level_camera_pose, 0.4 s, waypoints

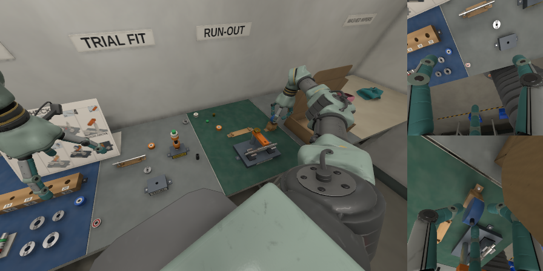R 430 507 619, 0 100 0, 36 0 -93, 52, tips 0 -34 146, 29 17 146, -29 17 146. L -366 321 194, -1 100 0, 83 0 55, 142, tips 0 82 147, 71 -41 147, -71 -41 147. Base. Camera 613, 0 73 68, 100 0 0
R607627405500600500536500407052t500500500i500500500m500500500 L408580298499600500583500555142t500500500i500500500m500500500 B500500500

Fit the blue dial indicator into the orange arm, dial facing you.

R607628405500600500536500407047t500504500i497498500m503498500 L408580298500600500583500555142
